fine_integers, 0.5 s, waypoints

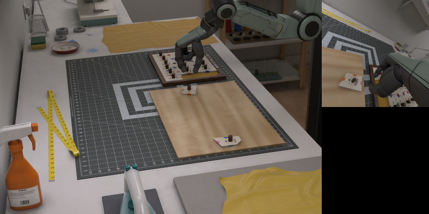R 508 -258 75, -1 0 -100, 42 -91 0, 12, tips 19 34 149, 21 78 150, 8 53 89, -14 48 79. Base. Camera 1790 1010 795, -60 -67 -44, -73 68 -5
50804,-25811,7525,-30682,-6674,158,1206,1922,3403,14882,2064,7778,14996,817,5260,8932,-1372,4813,7948,0,0,0

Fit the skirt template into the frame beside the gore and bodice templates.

54655,-22414,6803,-27687,-14888,0,1198,1920,3439,14852,2050,7823,14998,810,5276,8933,-1370,4813,7960,3,3,-1
